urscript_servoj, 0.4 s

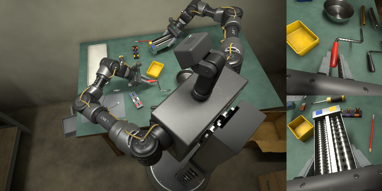R joints 76 65 -82 80 -59 34 -143, 557 -403 86, 20 69 -70, 96 -27 0, 74. L joints 73 11 -78 89 -69 20 -139, 417 -79 84, -45 -58 -68, -79 61 0, 19. Torso joints 731. Base. Camera -71 366 1059, 38 -32 -87, -70 -71 -5
servoj([1.3261, 1.1372, -1.4238, 1.4041, -1.0236, 0.5863, -2.4924]) # right
rq_move(84) # right
servoj([1.2816, 0.1865, -1.3585, 1.5604, -1.1958, 0.3464, -2.4221]) # left
rq_move(212) # left
set_torso([0.731])
set_base([0.000, 0.000, 0.0000])

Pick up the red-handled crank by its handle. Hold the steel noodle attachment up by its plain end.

servoj([1.2461, 1.2887, -1.3197, 1.8061, -0.9088, 0.4734, -2.2467]) # right
rq_move(107) # right
servoj([1.3473, 0.2936, -1.3033, 1.4556, -1.1962, 0.4149, -2.4054]) # left
rq_move(255) # left
set_base([0.000, 0.000, -0.0001])
